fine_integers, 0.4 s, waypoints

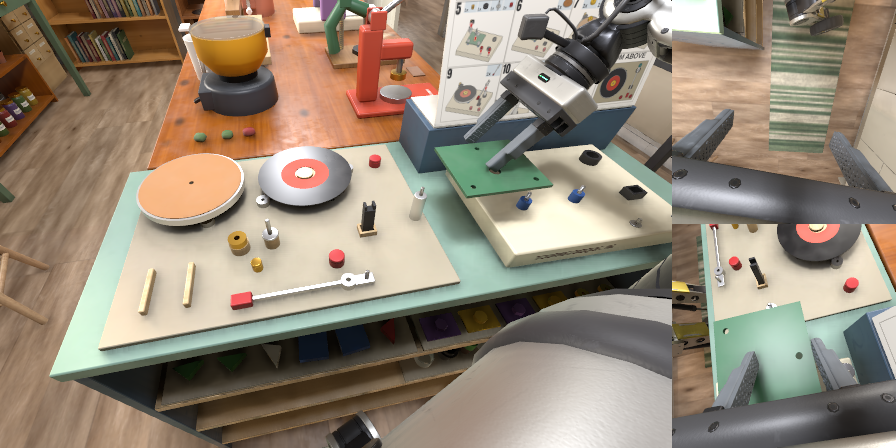R 323 -441 130, 22 53 -82, 93 -37 1, 61. L 290 350 209, -1 0 -100, -87 50 0, 110. Base. Head -32 48. Camera 107 -42 396, 57 -35 -74, -53 -85 0
32269,-44139,12962,-22453,-15209,-7199,6099,28971,34989,20935,15669,-27157,0,11000,0,0,0,-5580,8360

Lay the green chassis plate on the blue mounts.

29636,-54724,12352,-22565,-15083,-7066,5063,28965,34996,20906,15665,-27155,-8,11000,-1,4,2,-5551,8363
